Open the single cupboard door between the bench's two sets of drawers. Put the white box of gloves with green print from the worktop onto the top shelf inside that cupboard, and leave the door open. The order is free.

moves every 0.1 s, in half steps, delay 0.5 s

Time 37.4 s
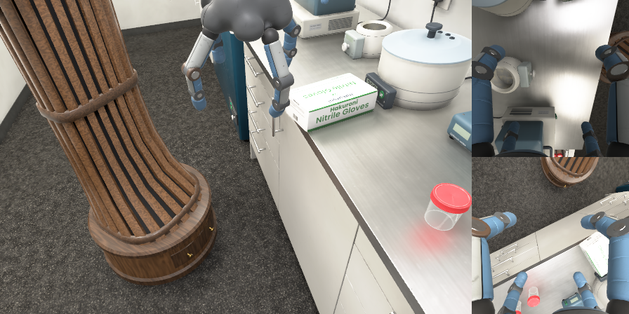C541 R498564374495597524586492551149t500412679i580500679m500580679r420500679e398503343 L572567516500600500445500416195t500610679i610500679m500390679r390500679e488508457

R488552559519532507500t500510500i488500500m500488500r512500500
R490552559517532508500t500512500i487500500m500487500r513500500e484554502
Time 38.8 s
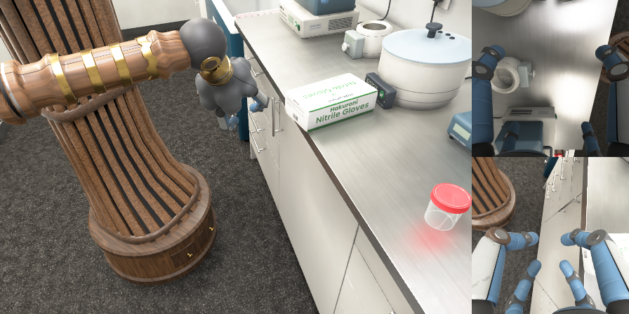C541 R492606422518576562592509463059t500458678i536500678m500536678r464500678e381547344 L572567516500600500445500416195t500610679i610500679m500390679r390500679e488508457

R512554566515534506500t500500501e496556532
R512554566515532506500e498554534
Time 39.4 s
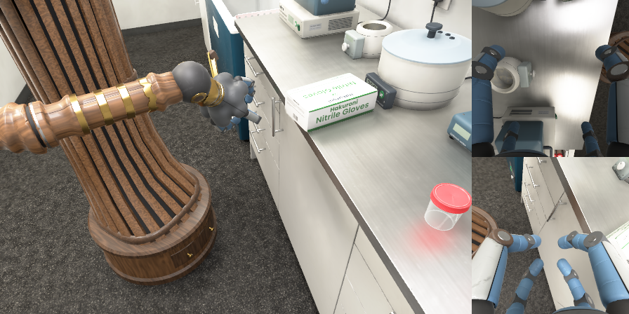C541 R495623443536566566571527435053t500463678i535500678m500535678r465500678e375566352 L572567516500600500445500416195t500610679i610500679m500390679r390500679e488508457

R514554566515534506500
R514554566515534506500
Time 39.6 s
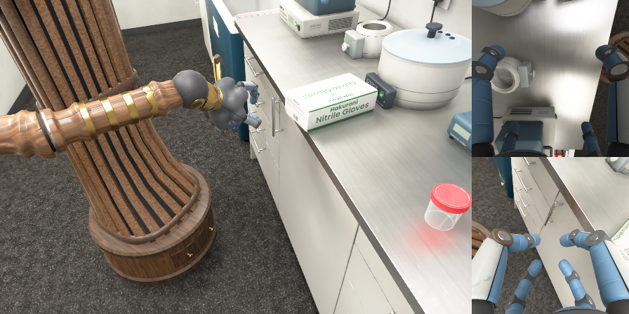C541 R496628449540563566564531430055t500462679i537500678m500537678r463500678e375569354 L572567516500600500445500416195t500610679i610500679m500390679r390500679e488508457

R512554566515534506500
R512554564515532508500
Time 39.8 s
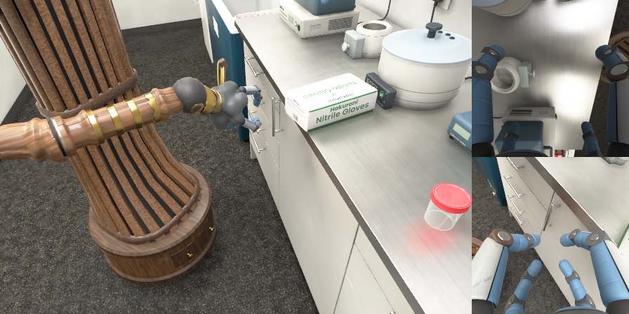C541 R498635458548560564551540424055t500462679i537500679m500537679r463500678e373581362 L572567516500600500445500416195t500610679i610500679m500390679r390500679e488508457

R511546558513528508500e474568612
R508538547509524505500e480550594
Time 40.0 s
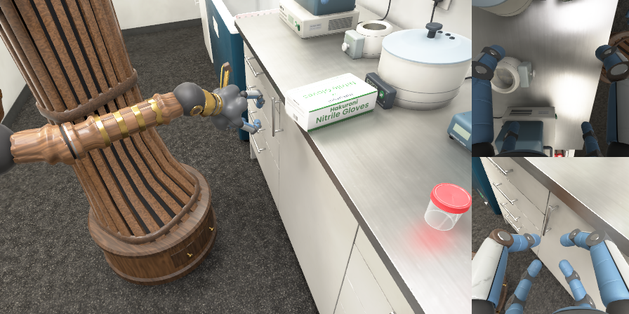C541 R500641465554557561540546421055t500462679i537500679m500537679r463500678e370591372 L572567516500600500445500416195t500610679i610500679m500390679r390500679e488508457

R506524529506516503500
hold
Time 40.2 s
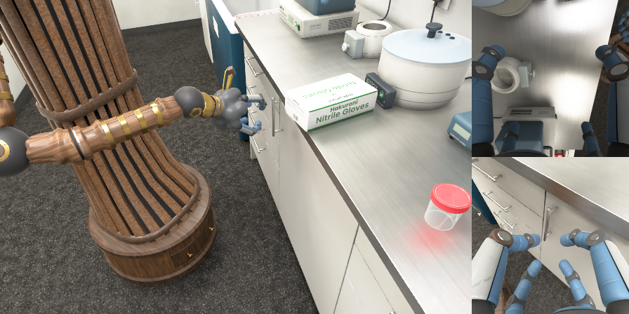C541 R501645470559555559532551420055t500462679i537500679m500537679r463500678e368596377 L572567516500600500445500416195t500610679i610500679m500390679r390500679e488508457

R498502500500502500500
hold
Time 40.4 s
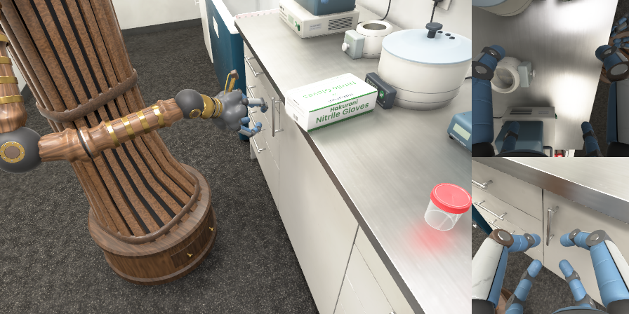C541 R503650477564554555521557420055t500462679i537500679m500537679r463500678e364606391 L572567516500600500445500416195t500610679i610500679m500390679r390500679e488508457

R498498502t500501500
R509506509t500506500i495500500m500495500r505500500
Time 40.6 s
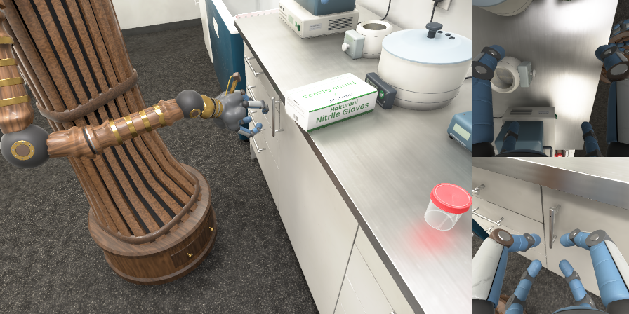C541 R504654482567553552513560421055t500462679i537500679m500537679r463500678e361612403 L572567517500600500445500416195t500610679i610500679m500390679r390500679e488508457

R526522519t500512500i489500500m500489500r511500500
R541536527t500512500i489500500m500489500r511500500
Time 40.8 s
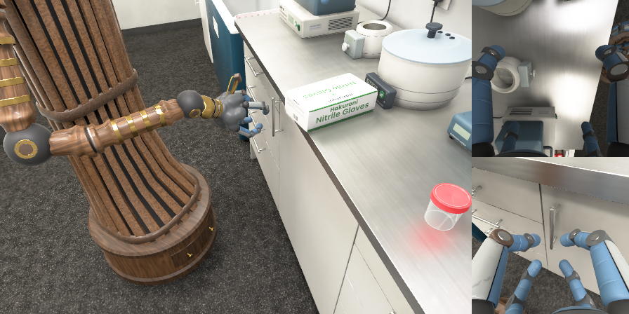C541 R504655482568553551513560421055t500462679i537500679m500537679r463500678e361613404 L572567517500600500445500416195t500610679i610500679m500390679r390500679e488508457

R550542535t500513500i488500500m500488500r512500500
R548542534t500513500i488500500m500488500r512500500e542516568
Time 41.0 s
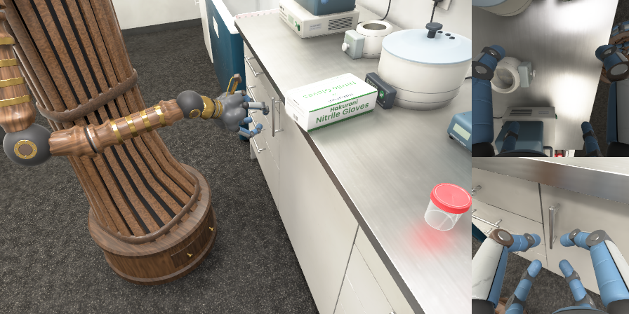C541 R504655482568553551513560421055t500463679i537500679m500537679r463500678e361613404 L572567516500600500445500416195t500610679i610500679m500390679r390500679e488508457

R541538529t500506500i488500500m500488500r512500500e537512559
R533530524t500505500i494500500m500494500r506500500e533506545
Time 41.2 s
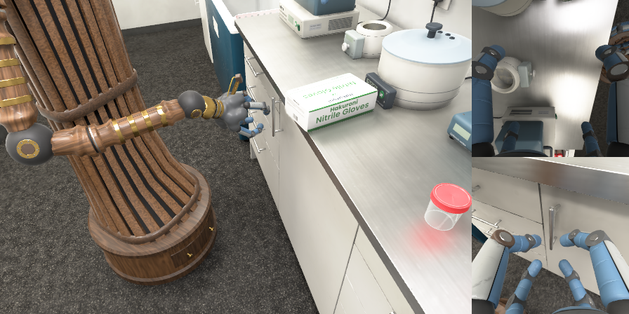C541 R507657484568553551513560421045t500469679i533500679m500533679r467500679e363614407 L572567516500600500445500416195t500610679i610500679m500390679r390500679e488508457

R526522515t500504498i496499498m500496498r504500498
R519518512t500514492i484499489m500485490r515500490
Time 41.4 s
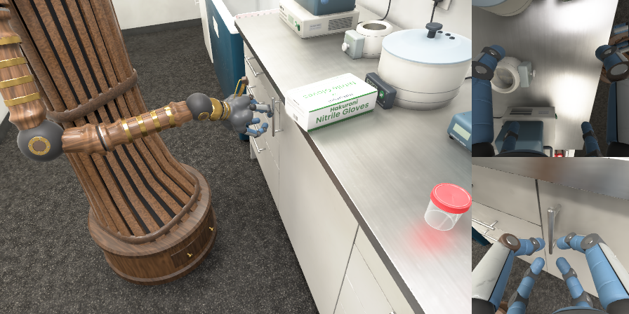C541 R513662488567553552513560421030t500477679i526500679m500526679r474500679e368615413 L572567516500600500445500416195t500610679i610500679m500390679r390500679e488508457

R513512508t500519488i474500482m497473482r527503481
R507506505t500512492i482500488m496479487r522505486
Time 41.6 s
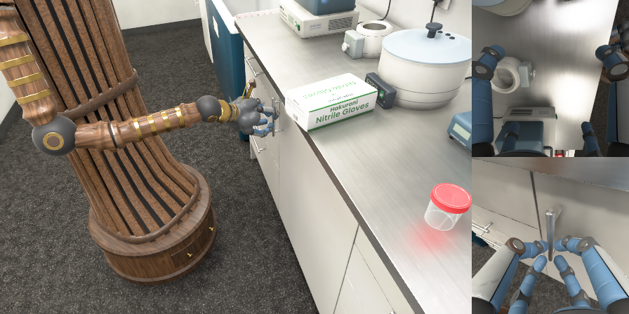C541 R517666491567553552513560421016t500483680i520501680m500519679r481500679e372616419 L572567516500600500445500416195t500610679i610500679m500390679r390500679e488508457

R504502502t500513492i482500488m498479486r522503486
R502502500t500516489i477500484m500475482r526502482
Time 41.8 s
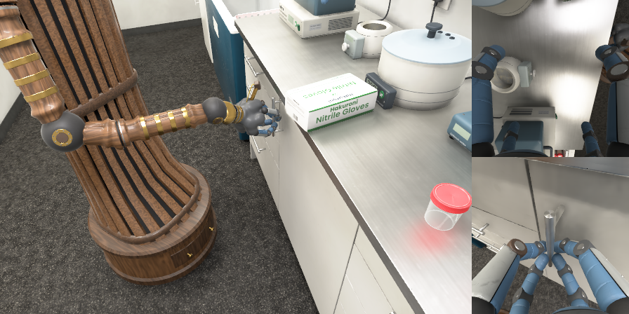C541 R520668493567553552513560421015t500483680i517501680m501517680r483499680e374617422 L572567516500600500445500416195t500610679i610500679m500390679r390500679e488508457

R502502502t500496504i505500505m500503504r498502504
R500502502t500501499i498500499m500496498r505502497 L496498499
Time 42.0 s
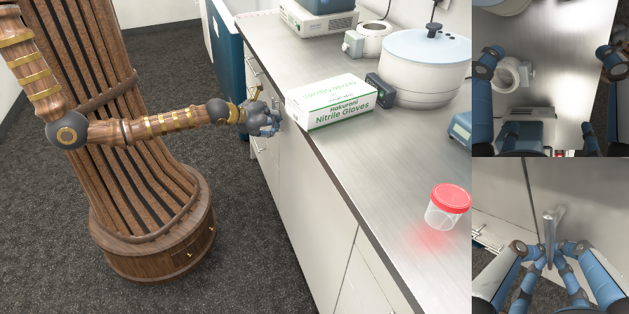C541 R522670494567553551513560421005t500489676i511500675m503514677r485497677e377616422 L572567516500600500445500416195t500610679i610500679m500390679r390500679e488508457

Rt500496502i505500503m501505503r497502502
R498498500i502500502m501502502r500501501
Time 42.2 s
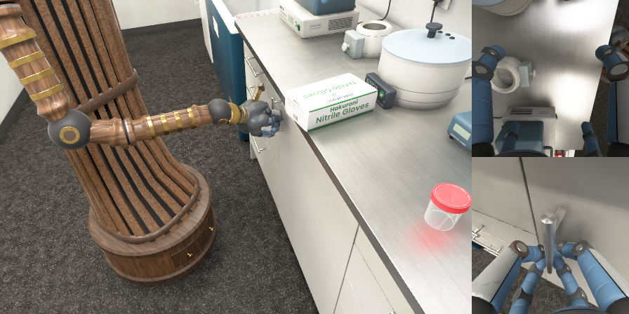C541 R523671495568553551513560421001t500491676i510500674m500511675r488498676e379616423 L572567517500600500445500416195t500610679i610500679m500390679r390500679e488508457

hold
Rm500500501
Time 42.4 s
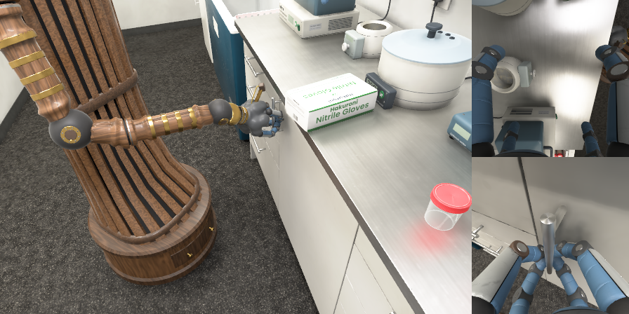C541 R523671495568553551513560421000t500491676i510500674m499510675r488498676e379616423 L572567517500600500445500416195t500610679i610500679m500390679r390500679e488508457

Rt500504501i496500501m500495500r505501500
Ri495500500r506501500
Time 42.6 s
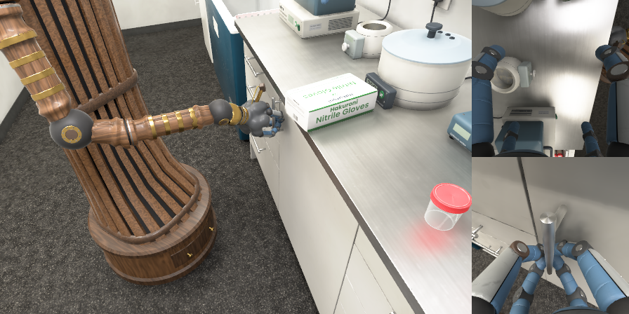C541 R523671495568553551513560421003t500489677i512500676m499511677r487499677e380616423 L572567516500600500445500416195t500610679i610500679m500390679r390500679e488508457

Rt500505500i494500500m500494500
Rt500505499m500495499r506500498
R490498497t500506497i492500496m500492496r509500495
